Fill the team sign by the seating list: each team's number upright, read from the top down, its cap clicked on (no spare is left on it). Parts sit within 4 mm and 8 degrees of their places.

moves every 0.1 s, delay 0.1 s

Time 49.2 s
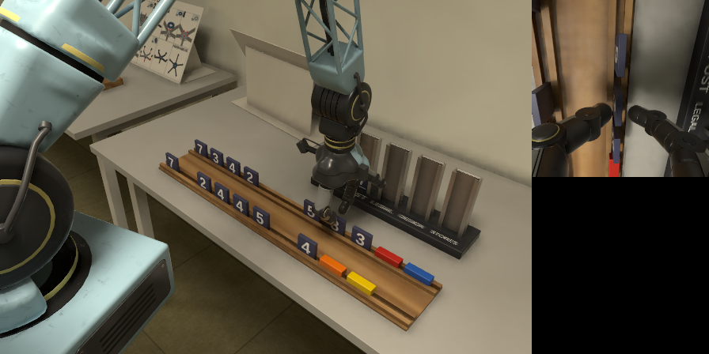C534 R538652441507599508569489572016t500478675i530624657m500518677r470625657e500477399

R500508500t500503501i500501499m500499502r500501499
Rt500502500i500502498m500498500r500502498
Rt500513495i500496503m500481491r500496503
Rt500522490i500493506m500468482r500493506
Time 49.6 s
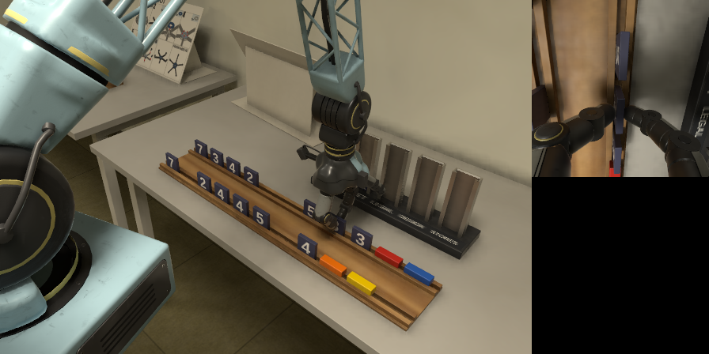C534 R538655441507599509569489572007t500482675i530624657m500512677r470623658e502480400

R499499500t500522490i500492506m500469483r500492506
R500494500i500492506r500492506
R499486500i500492506r500492506
R497477498i500492505r500492505
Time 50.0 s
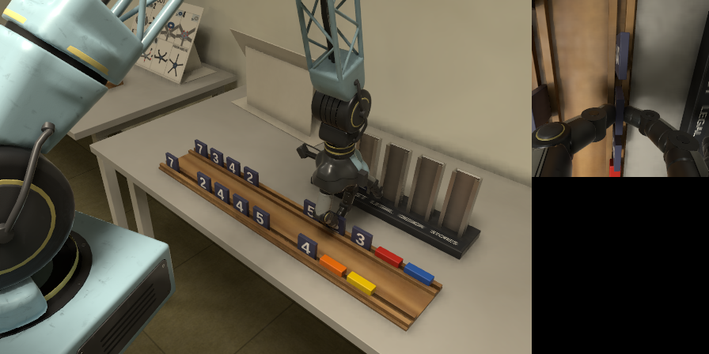C534 R538653441507599509569489572002t500485674i530614665m500511676r470614665e501479400

R495468497i500492505r500492505
R494459498i500492505r500492505
R495453502500500500500i500492505r500492505
R501452510i500492504r500492504
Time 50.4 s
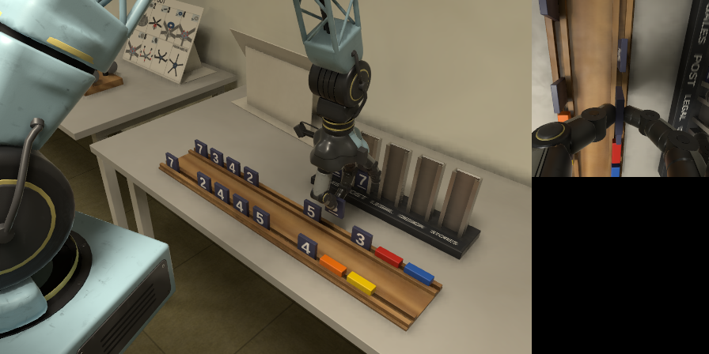C534 R536638440507599509569488572002t500485674i530605671m500511676r470605671e494469394

R507455517i500491504r500492504
R514461525
R518466531e497497498
R522474536
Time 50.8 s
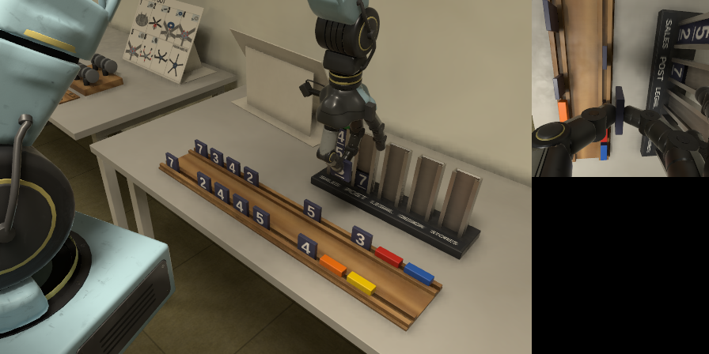C534 R540619449508599509569488572002t500485674i530595675m500510676r470596676e486461388

R526480538
R527485541
R527488541501499499500
R525492536
